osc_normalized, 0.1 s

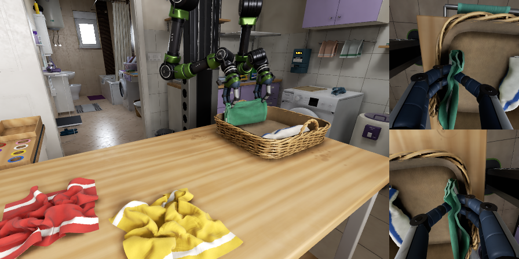R 354 -112 1015, -1 0 -100, -100 1 1, 3, tips 0 -9 145, 12 10 147, -12 10 146. L 357 105 1016, 0 0 -100, 100 -1 0, 0, tips 0 7 144, 12 -10 146, -12 -10 146. Base. Camera 1113 -761 1263, -81 47 -36, 50 86 0

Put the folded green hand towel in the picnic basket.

[0.038, 0.001, -0.014, 0.003, 0.018, 0.001, 1.00, 0.000, 0.000, 0.000, 0.000, 0.000, 0.000, 0.000, 0.000, 0.000, 0.038, 0.000, -0.013, 0.006, 0.020, 0.000, 1.00, 0.000, 0.000, 0.000, 0.000, 0.000, 0.000, 0.000, 0.000, 0.000, 0.000, 0.000, 0.000]
